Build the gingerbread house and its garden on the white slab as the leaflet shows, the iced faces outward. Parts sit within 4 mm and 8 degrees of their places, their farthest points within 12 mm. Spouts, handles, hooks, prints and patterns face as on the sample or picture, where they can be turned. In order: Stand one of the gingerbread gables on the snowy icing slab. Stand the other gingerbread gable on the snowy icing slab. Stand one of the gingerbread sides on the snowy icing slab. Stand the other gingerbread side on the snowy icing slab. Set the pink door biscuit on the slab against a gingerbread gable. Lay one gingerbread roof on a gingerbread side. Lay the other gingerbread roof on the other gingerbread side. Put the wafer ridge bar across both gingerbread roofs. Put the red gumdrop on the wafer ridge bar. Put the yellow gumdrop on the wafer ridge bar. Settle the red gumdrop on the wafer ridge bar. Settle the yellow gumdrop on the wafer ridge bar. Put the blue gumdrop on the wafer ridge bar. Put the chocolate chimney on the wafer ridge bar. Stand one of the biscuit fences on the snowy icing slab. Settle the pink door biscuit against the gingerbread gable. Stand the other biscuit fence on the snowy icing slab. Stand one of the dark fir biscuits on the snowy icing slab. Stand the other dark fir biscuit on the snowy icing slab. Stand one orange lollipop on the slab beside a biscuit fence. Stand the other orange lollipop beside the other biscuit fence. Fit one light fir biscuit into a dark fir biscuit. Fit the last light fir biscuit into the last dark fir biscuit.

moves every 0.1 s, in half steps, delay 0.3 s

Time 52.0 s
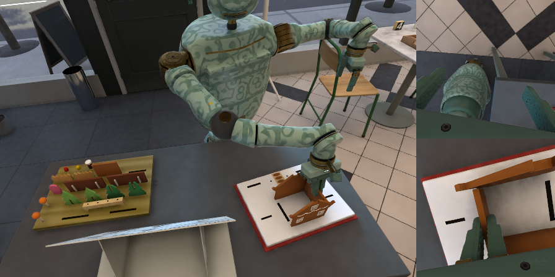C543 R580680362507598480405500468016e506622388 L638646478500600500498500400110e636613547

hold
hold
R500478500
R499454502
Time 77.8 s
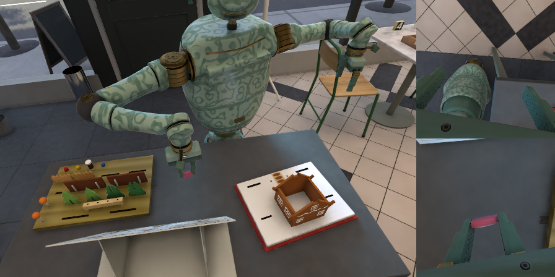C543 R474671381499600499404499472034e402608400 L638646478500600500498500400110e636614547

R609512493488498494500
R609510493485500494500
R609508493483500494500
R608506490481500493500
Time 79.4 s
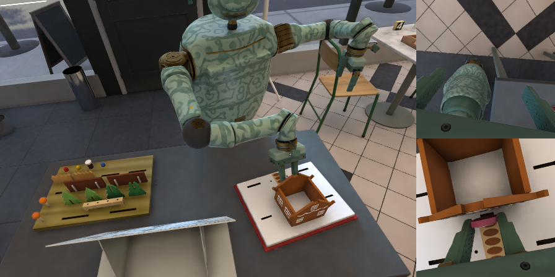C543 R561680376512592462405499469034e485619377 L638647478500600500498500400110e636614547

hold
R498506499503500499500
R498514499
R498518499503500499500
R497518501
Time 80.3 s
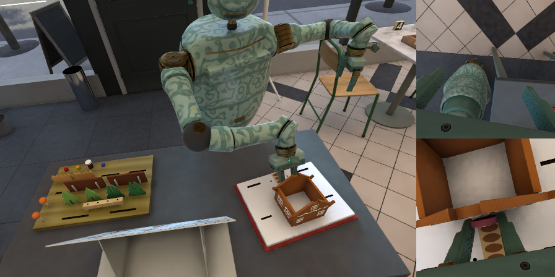C543 R561686375513592463405500469034e485623378 L638646478500600500498500400110e636614547

hold
hold
R499506502500500500510
hold
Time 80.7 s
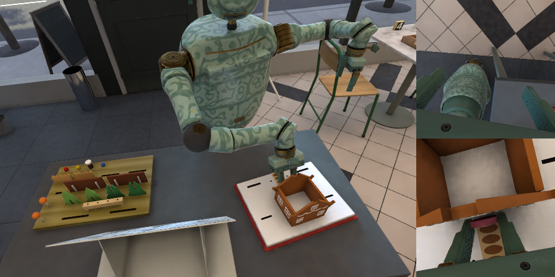C543 R561688375513592462405501469034e485624378 L638646478500600500498500400110e636614547

hold
hold
hold
hold
R500498500
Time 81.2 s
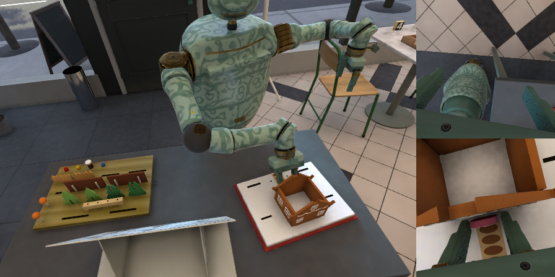C543 R561689375513592462405501469044e485625378 L638646478500600500498500400110e636614547

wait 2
R495480509
R494458517
R492440516502498501500
R483436511502496501500
R446454504505488507500
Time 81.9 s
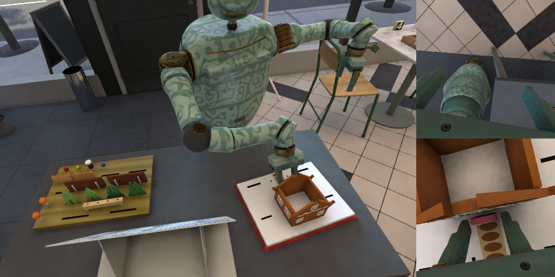C543 R561686376513592462405501469044e485624378 L638647478500600500498500400110e636614547

R408478500510480512500
R389490497512476513500
R386494500513476514500
R386494500513476514500
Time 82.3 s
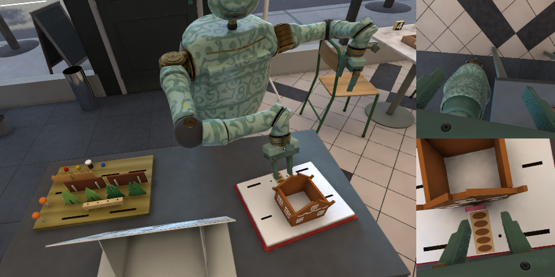C543 R553675378512593466407498462044e480616375 L638647478500600500498500400110e636614547

R386494500513474514500
R385496502513474514500
R384496503513474514500
R384494503512474511500
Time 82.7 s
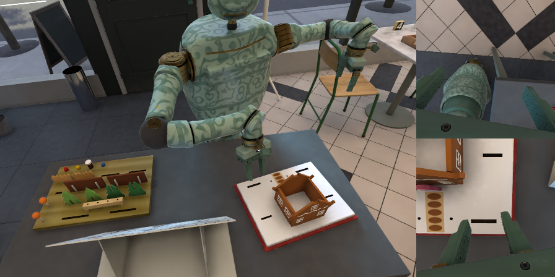C543 R529673378510597476416495446044e456614373 L638647478500600500498500400110e636614547

R385494504513474509500
R385494506515472510500
R384494508513472509480
R384494508512472508500
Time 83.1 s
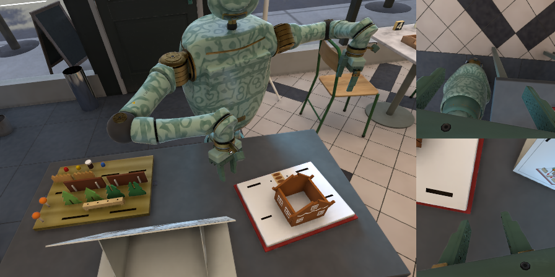C543 R507672378506599485427494432044e432612379 L638647478500600500498500400110e636614547

R384494508510472507500
R385494509506472505500
R385494510504470505500
R385494510504470505500
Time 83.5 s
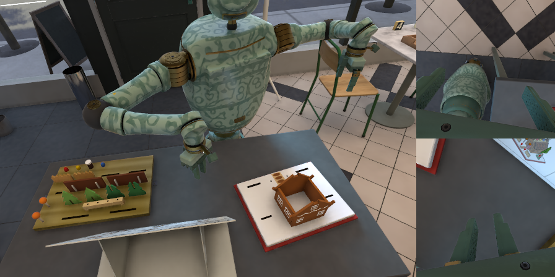C543 R480671380502600496445498416024e410609393 L638646478500600500498500400110e636614547

R386494511503470504500
R385494513501470503500
R385492513501470503500
R387492514501468503500e474492603
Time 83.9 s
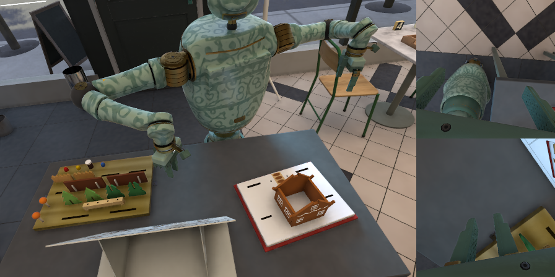C543 R456669382501600500465500406024e393605413 L638646478500600500498500400110e636614547

R389492515500468500500e482502601
R388494517500470500500e489504596
R390496518499470502500e496506583
R400510516499472502500e500514561
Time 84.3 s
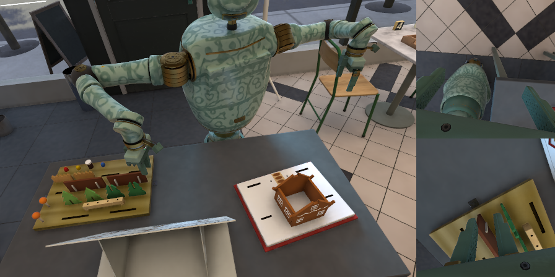C543 R434668385500600500484500401024e385601436 L638646478500600500498500400110e636614547

R415524513499476502500e502522544
R446538508501484503500
R479540502
R496524500
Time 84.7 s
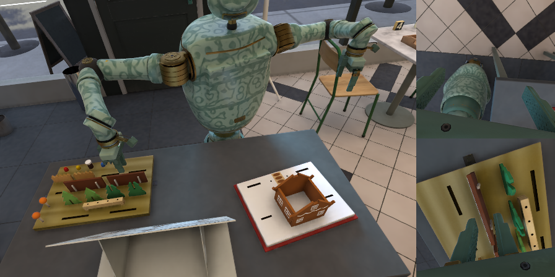C543 R409669388501600500508500400024e384603454 L638646478500600500498500400110e636614547

hold
hold
hold
R501512498
